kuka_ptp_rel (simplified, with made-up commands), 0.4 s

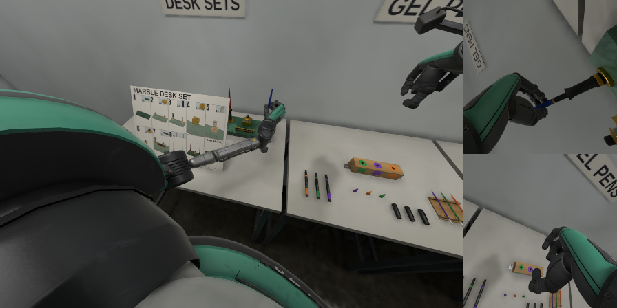R joints 68 13 -32 76 28 -95 23, 630 -110 334, 0 -1 -100, 100 9 0, 26, tips 16 18 107, 16 76 108, 6 43 75, -10 40 66, -22 39 60. L joints 32 24 -41 73 -67 -40 18, 681 264 155, 66 75 1, -75 66 -12, 5, tips 14 -36 125, 24 -54 126, 6 -57 125, -10 -42 58, -22 -42 52. Torso joints 361. Base. Head 35 49. Camera 76 45 564, 52 38 -77, 57 -82 -2

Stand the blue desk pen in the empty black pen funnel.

R: GRIP(26.8)
L: PTP_REL {A1 0.13, A2 -0.63, A3 -0.59, A4 -2.23, A5 -2.41, A6 0.06, A7 2.87}
L: GRIP(0.0)
